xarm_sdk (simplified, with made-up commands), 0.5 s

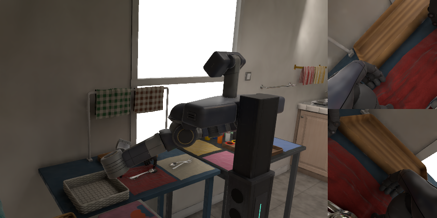R 552 45 15, 1 0 -100, 98 18 1, 48, tips 14 15 124, 21 78 125, 4 78 125, -12 79 122, -28 81 110. L 556 256 15, 1 0 -100, -99 17 -1, 48, tips 14 -15 124, 21 -78 125, 4 -78 126, -13 -79 122, -28 -81 110. Base. Camera -689 894 706, 78 -59 -22, -59 -80 4
right.set_servo_cartesian([552.3, 44.9, 15.0, 179.1, 0.1, 100.4])
right.set_gripper_position(427)
right.move_thumb(14.5, 15.0, 124.3)
right.move_index(21.1, 78.0, 125.4)
right.move_middle(4.1, 78.5, 125.2)
right.move_ring(-12.4, 78.9, 121.8)
right.move_little(-27.6, 80.7, 109.6)
left.set_servo_cartesian([555.7, 255.6, 15.0, -179.2, 0.1, -99.9])
left.set_gripper_position(426)
left.move_thumb(14.1, -15.0, 124.4)
left.move_index(21.1, -78.0, 125.5)
left.move_middle(3.6, -78.4, 125.5)
left.move_ring(-12.8, -78.8, 121.6)
left.move_little(-28.0, -80.9, 109.5)
base.move(0.0, 0.0, 0.0)

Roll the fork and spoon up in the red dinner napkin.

right.set_servo_cartesian([549.9, 44.4, 11.4, 179.3, 0.1, 100.4])
right.set_gripper_position(37)
right.move_thumb(17.4, 48.3, 116.0)
right.move_index(20.5, 60.5, 122.3)
right.move_middle(4.2, 68.0, 123.1)
right.move_ring(-12.4, 70.4, 121.8)
right.move_little(-27.7, 72.7, 109.6)
left.set_servo_cartesian([553.7, 256.7, 12.0, -179.1, 0.0, -99.8])
left.set_gripper_position(38)
left.move_thumb(17.5, -47.7, 116.2)
left.move_index(20.1, -60.7, 122.1)
left.move_middle(4.2, -68.0, 123.0)
left.move_ring(-12.8, -70.4, 121.7)
left.move_little(-27.1, -72.4, 109.5)
